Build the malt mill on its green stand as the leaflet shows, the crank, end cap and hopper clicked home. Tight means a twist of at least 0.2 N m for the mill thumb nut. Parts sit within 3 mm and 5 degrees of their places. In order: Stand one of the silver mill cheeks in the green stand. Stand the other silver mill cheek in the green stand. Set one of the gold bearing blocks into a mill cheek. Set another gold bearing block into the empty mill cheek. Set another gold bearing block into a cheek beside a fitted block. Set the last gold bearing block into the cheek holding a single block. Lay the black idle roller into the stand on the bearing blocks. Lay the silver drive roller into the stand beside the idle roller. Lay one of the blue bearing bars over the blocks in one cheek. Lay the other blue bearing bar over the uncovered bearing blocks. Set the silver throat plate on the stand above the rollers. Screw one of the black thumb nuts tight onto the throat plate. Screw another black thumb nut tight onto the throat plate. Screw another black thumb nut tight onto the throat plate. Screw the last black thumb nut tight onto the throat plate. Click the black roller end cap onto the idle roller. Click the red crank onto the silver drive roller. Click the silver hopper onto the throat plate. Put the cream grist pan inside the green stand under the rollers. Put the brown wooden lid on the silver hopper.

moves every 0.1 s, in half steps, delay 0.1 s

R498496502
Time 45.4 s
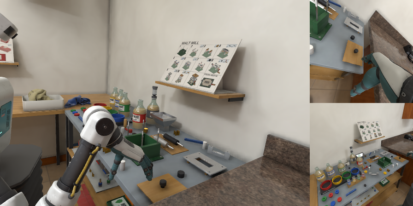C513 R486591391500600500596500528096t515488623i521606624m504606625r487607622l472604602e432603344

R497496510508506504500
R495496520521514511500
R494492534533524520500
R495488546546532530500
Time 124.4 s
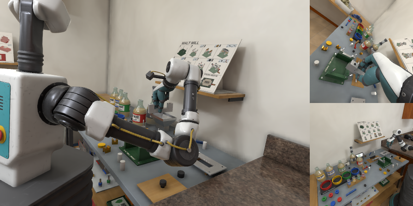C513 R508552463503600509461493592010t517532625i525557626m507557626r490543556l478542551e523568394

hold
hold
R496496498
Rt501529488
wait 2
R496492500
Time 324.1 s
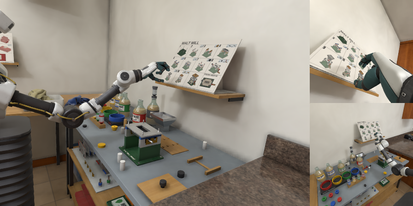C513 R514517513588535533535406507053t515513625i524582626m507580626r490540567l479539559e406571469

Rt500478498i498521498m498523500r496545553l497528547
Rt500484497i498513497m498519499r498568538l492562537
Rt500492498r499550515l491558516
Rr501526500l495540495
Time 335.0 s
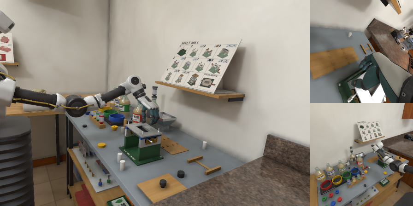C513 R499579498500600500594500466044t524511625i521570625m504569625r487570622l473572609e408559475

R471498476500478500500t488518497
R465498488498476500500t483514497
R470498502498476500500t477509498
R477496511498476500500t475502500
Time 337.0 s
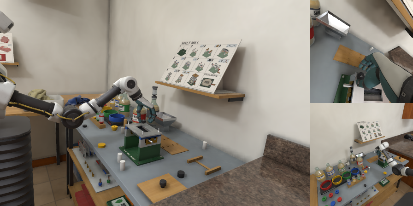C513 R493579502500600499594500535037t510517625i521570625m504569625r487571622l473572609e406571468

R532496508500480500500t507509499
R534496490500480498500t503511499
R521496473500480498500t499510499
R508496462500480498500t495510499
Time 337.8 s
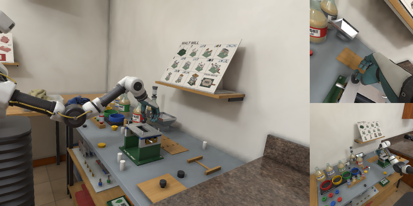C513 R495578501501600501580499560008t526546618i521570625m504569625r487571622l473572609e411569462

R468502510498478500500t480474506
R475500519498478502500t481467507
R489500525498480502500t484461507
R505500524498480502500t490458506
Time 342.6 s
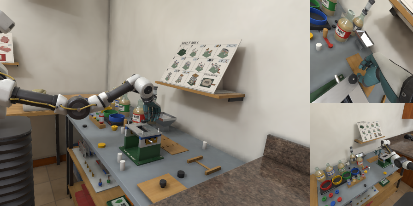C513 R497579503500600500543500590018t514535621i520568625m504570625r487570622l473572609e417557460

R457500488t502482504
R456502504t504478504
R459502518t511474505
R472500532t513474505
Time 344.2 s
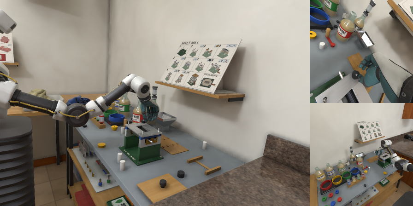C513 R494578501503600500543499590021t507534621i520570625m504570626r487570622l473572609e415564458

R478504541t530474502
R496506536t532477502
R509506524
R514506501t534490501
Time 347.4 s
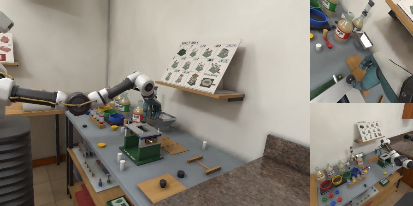C513 R497576503501600499542500591041t521513624i520569625m504569625r487567622l472569610e417552461

R451518479t496509499i500497499m500500499r500505500l500506500
R460506496t497502500i501507501m500506500r500508500l500508500
R478496501t498500501m500506501
R490496503
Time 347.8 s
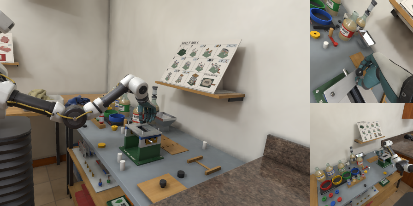C513 R491579499501600500543500590031t516523623i521568624m504570624r487571622l472573610e415566456

hold
hold
R498498500500502502500t500506500i500496500m500495500r500494500l500496500
hold
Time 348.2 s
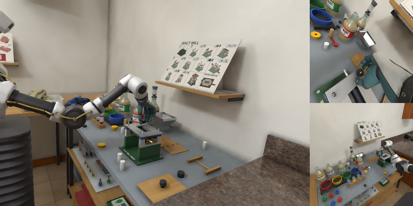C513 R490579499500600500544500590035t515522625i521572625m504572626r487572622l472574610e414566456

Rt500506500i500496500m500495500l500496500
R496498500500504500500t500506500i500496500m500494500r500494500l500495500
R496498500500516500500i500496500m500495500r500494500l500495500
R496498500500528500500t500505500i500496501m500494500r500494500l500495500
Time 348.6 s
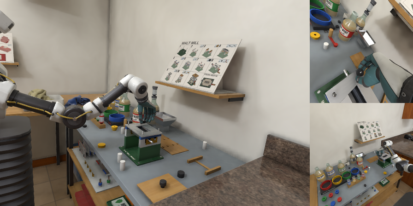C513 R490579499499600500547500588022t514528625i521566625m504565626r487563622l472568610e414567456

R496498502500536500500t501502499i499500500m500499499l500494500
R498498500500540500500t503517495i499493498m500495498
R498498500500542498500t506533486i499484494m500491496
R498496502500542498500t508542478i499478491m500488495
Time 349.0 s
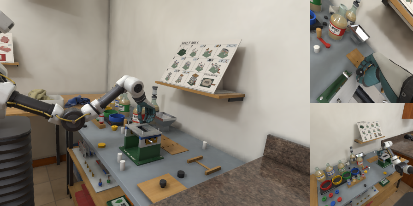C513 R490579499499600500568501573018t513531624i521565625m504563625r487560622l472562610e411571459

R498496502500542498500
R498496502500542500500t510541479i499478491m501486494r500498500l500498500
R500496502500542500500t513540479
R502496502500542500500
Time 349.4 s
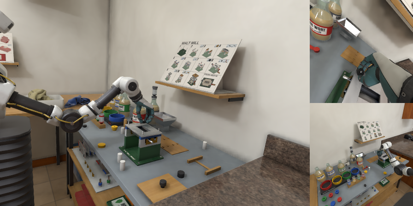C513 R490579499499600500584500555016t508533623i522563625m504564625r487559622l472561610e409573462

R500496500500542498500t516540479i497480492m500485494
R500496500500542498500t518541478i497481492
R500496500498534500500
R500496498498524500500t522541478
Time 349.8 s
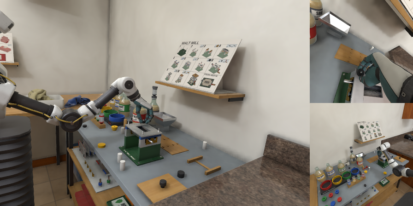C513 R490579499500600501596500529014t504533622i523561624m504564625r487558622l472560610e405574467

R500496498500518500500
R500496498500516500500t524540478i497481492
R500496498500516500500
R498496500500496500500t525540477
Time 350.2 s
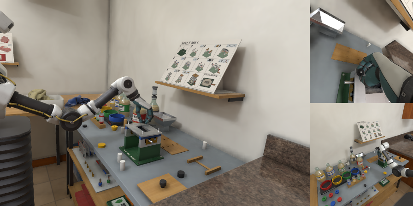C513 R490579499500600501598500521013t504534622i524561624m504563625r487558622l472560610e405574468

Ri496480491
hold
R498496502
hold
R498496502500500500500t524540478i496478490
hold
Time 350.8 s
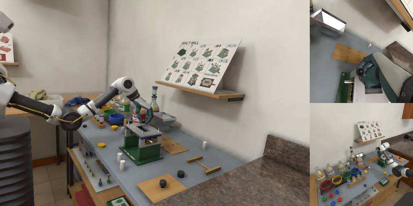C513 R490579499500600501597500524013t505534622i524561625m504563625r487558622l472560610e405574468

hold
R496496504i493477488
hold
Rt517531486i493481491m500491496
R498496504500500500500t507511497i498493498m500497499
R498496506500498500500t501499500i501500500m500501500r500501500l500501500
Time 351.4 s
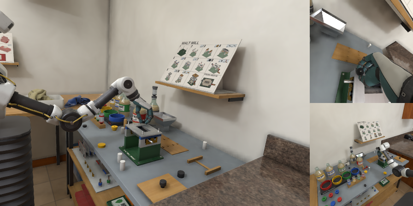C513 R490579499500600501597500525013t506534622i525562624m503562625r487558622l472560610e405574467

R498496504t502497500i503502500m501503500r500504500l500504500
R496496504500496500500t502496500i502505500m501505500r500506500l500506500
R496496504500496500500t507488501i500513501m501512500r500510500l501511500
R496496502500492500500t510487501i496510501m500513500r500510500l500510500
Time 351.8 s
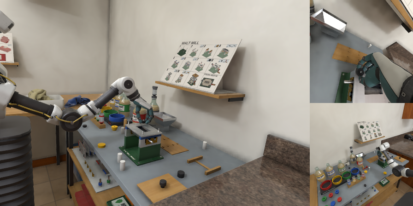C513 R490579499500600501597500526019t505530623i528564624m504564625r487561622l472564610e405574467

R498496500498482500500t511488501i496505500r500509500l500509500
R500496498498472500500t509493501i496500500m500500501
R500494500498460500500t506496501i497499500
R498494500500452498500t503499501
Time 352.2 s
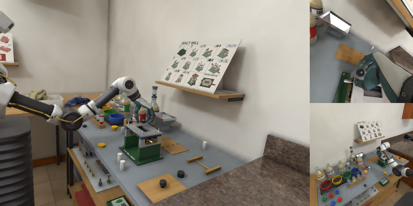C513 R490579499500600500593500537042t517517624i524572625m504576625r487572622l472575610e406574466

R498494500500448498500t500502500i498500500
R498496500502448500500t496505500m500499500
R498496500502450500500t495505500
R496496500500450500500
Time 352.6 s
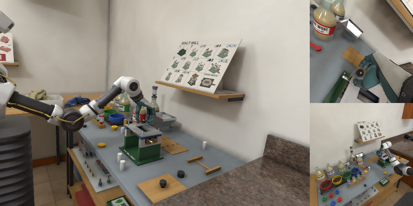C513 R491579499500600500572500569039t518519624i521572625m504573626r487573622l472575610e411571460

R496496500500450500500t498502500
R496496498500452500500t498502500
R496496500502468500500t499501500
hold
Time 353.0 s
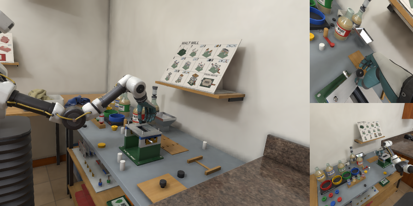C513 R490579499500600499549501587036t515521624i521572625m504572626r487573622l472575610e414567457

hold
Rt501499500
hold
R498498498t501505500i500496500m500494500r500494500l500496500
hold
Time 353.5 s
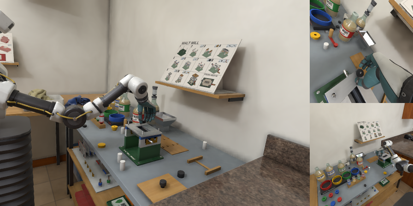C513 R490579499500600500544500590036t515521625i521572625m504572626r487573622l472575610e414566456

R496498498500502500500t500505500i500496500m500494500r500494500
Rt500505500i500496500m500494500r500494500l500495500
R496498500500510500500t500505500i500496500m500494500r500494500l500495500
R498498500500522500500t500505500i500496500m500494500r500494500l500494500
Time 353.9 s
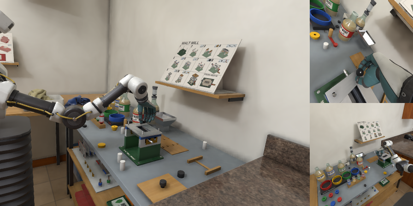C513 R490579499500600500545500589025t515526625i521568625m504565626r487566622l472571610e414567456

R498498500500532500500t500503500i500495500m500499499r500494500l500494500
R496498500500538500500t501509497i500496499m500497498r500497500l500494500
R496498500500540500500t504526490i499488496m500492496
R498498500500542500500t507539481i499481492m500488495
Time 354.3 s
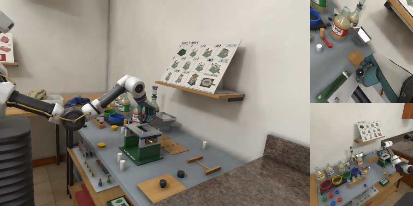C513 R490579499500600500560500580020t514529625i521564626m504563626r487559622l472563610e412570458

R498496502500542498500t508541479i499479491m501486494
R498496502498542498500i499478491m501486494r500499500l501499500
R500496502498542500500t511540479m501485494
R500496500500542500500t513540479
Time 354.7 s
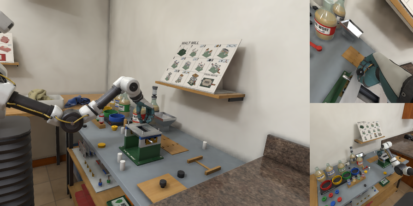C513 R490579499500600500580500560016t509532623i522563625m504563625r487559622l472561610e409573461

R500496500500538500500t515540479
R500496498500528498500t517541478i497481492
R500496498498520500500t519541478m500484493
R498496500500496500500
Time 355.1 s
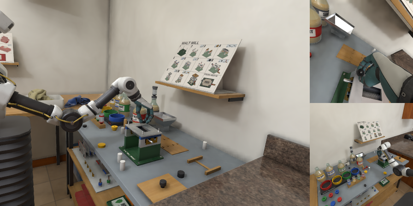C513 R490579499500600500592500540015t505532623i522561624m505563626r487558622l473560610e406574465

Rt522541478
R498496498
Rt523542477
hold
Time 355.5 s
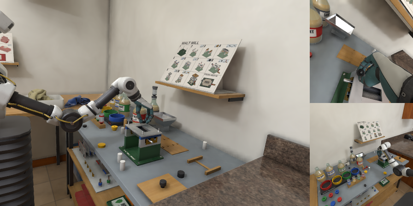C513 R490579499500600501590500543016t506532623i521561624m504563625r487558622l473560610e407574465

Rt517531487i499486495m500489496
R498496498500500500500t505510498i500496499m500497499
Rt499499500i500501500m500501500r500501500l500501500
R498496498500498500500t500497500i500503500m500503500r500504500l500504500
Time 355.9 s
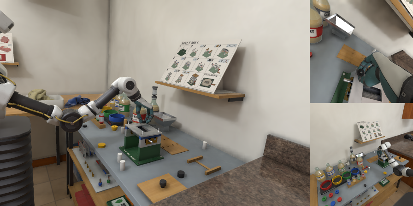C513 R490579499500600501590500543018t506531623i521562625m504564626r487558622l473560610e407574464

R498496498500496500500t501494500i499505500m500505500r500507500l500507500
R498496500500496500500t506488500i500512500m500511500r500511500l499514500
R498496500500494500500t507491501i500513500m500508500r500510500l500511500
R498496500498488500500t507496501i500506501m500503500r500508500
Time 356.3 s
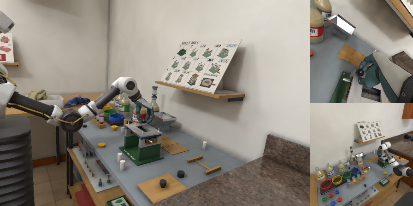C513 R490579499500600501589500545029t507525623i521568625m504570626r487565622l473568610e407574464

R498496498498478500500i500499501
R498496498498470500500t503502500i500496500
R498496498500464500500
R498496500500460500500
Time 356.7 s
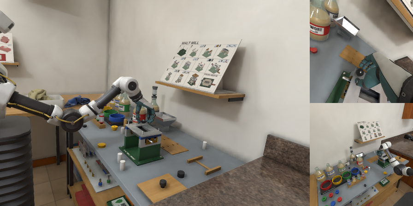C513 R491579499500600499581501559037t514521624i521573626m504573626r487573622l473575610e409572461

R496496500502460500500
R496496500502460498500
R496496500500460498500
R496496500500460500500
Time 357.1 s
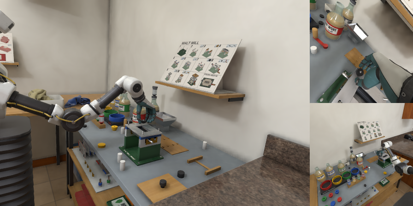C513 R491579499500600500564500577036t515521624i521572625m504573626r487573622l473575610e412571458

R496496500500464500500
R498496500502476500500
hold
hold
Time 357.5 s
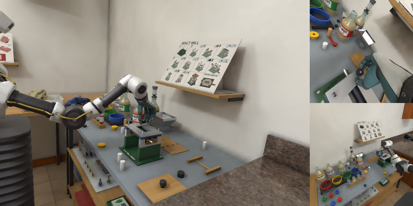C513 R491579499500600500545500589036t515521624i521572625m504573626r487573622l473575610e414567456

Rm500498499r500498500
R494496500498502500500t500504500i500496500m500494499r500494500l500497499
R494496502m500495500
Rt500504500i500496500m500496500r500494500l500496500
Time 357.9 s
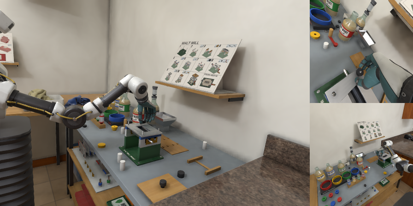C513 R490579499500600499544501590030t515524624i521569625m504568625r487568622l473572609e414567456

R496496502500504500500t500503500i500496500m500496500r500494500l500495500
R496496500500516500500t500503500i500496500m500495500r500494500l500495500
R496498500500528500500t500503500i500496500r500494500l500495500
R496496500500536500500t500504500i500495500m500495500r500494500l500495500
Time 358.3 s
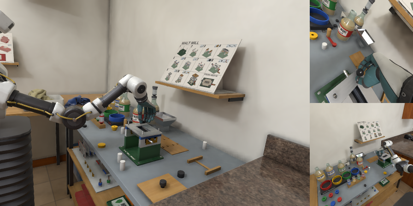C513 R490579499500600499550501586023t515527624i521566625m504564625r487562622l473567609e414567457

R498496500500540500500t500504500i500501500m500501500r500494500l500495500
R498496500500540500500t501508498i500496499m500498499r500500499l500496500
R498496500500540500500t503524492i499487496m501493497
R496496500500540500500t506537482i499479492m501489495
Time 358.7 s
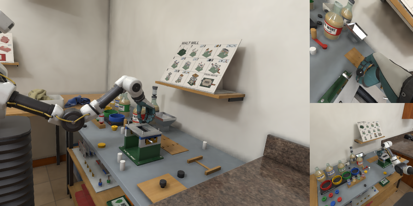C513 R490579499499600500571501570020t514529624i521565625m504564625r487557621l473562609e411571459

R498496502500540498500t507539480i499477491m501488495
R498496502500542498500t509540480i499476490m500486494r500498500l500498500
R498496502498542500500
R500496500498542500500t513539480m500485494
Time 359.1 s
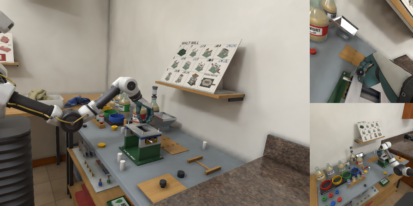C513 R490579499500600500589500545016t508532623i522562625m504564625r487558621l473560609e407574464

R500496500498540500500t515539480i498478491
R500496498500532500500t517540479
R498496500500522500500
R498496500500516500500t519539479
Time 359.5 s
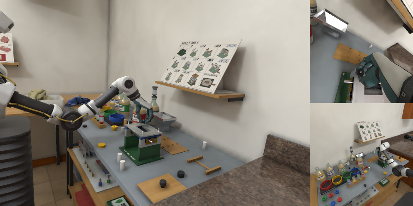C513 R490579499499600500597501525015t506532623i524561625m503563625r487557621l473559609e405574468

R500496500498514500500
R500496498498514500500t518539479
R500496498500514500500
R500496498500514500500
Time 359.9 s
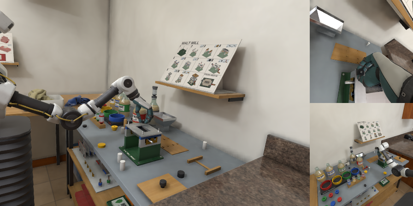C513 R490579499499600500598501517015t511532623i524561625m503564626r487557621l473559609e405573469

R500496498500516500500
R500496498498516500500t516539479i496479490m501484493
R500496496498516500500
R500496496498516500500
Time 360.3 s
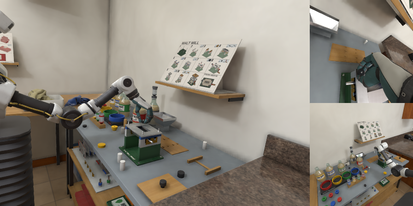C513 R490579500499600500600501507015t511532623i522561625m502564626r487557621l473559609e404572471

R498496500500498500500t517540478i498479491
hold
hold
R498496498
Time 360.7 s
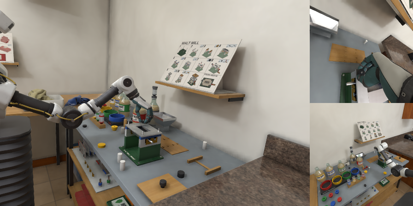C513 R490579500499600500600500509016t513532623i521561625m502564626r487557621l473559609e404573471

hold
Rt514534484i499483493m502487494
R498496498500500500500t506513496i500493498m501495498
Rt500499500i500501500m500501500r500501500l500501500
R498496498500498500500t500497500i499503500m500503500r500503500l500503500
R498496498500496500500t500496500i499505500m500505500r500506500l500506500
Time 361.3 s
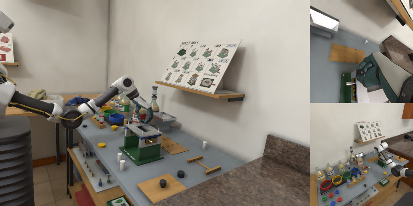C513 R490579500500600500600500509018t513531624i522561625m502565626r487557621l473559609e404573471

R498496498500494500500t501490500i499512500m501510500r500513500l499514500
R496496498500494500500t502490500i500512500m502506500
R498496496500482500500t502494501i500507500r500509500l500509500
R500498494498466498500t501499501i500501500m501499500
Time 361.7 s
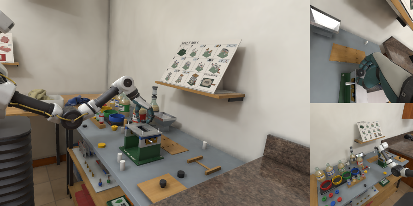C513 R490579499499600500599501514038t514521624i521574625m503574626r487570621l472573609e404573469

R500496494500452498500i500497500
R498496498500444500500i500498500
R498496498500440500500t500501500
R496496500500438500500
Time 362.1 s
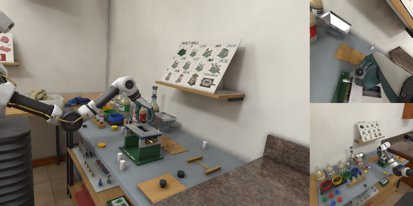C513 R491579499500600500589500545037t515521625i521572625m504572626r487572621l472575609e408573463

R496496500502440500500
R496496500502440500500
R498496500500438500500
R496496500500442500500
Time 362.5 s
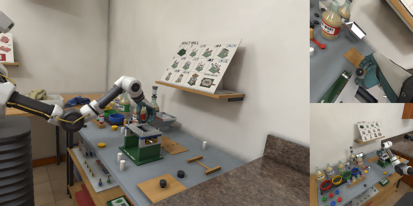C513 R490579499500600500564500577036t515521625i521573625m504572626r487572621l472575609e412570458

R496496500502460500500
hold
hold
hold
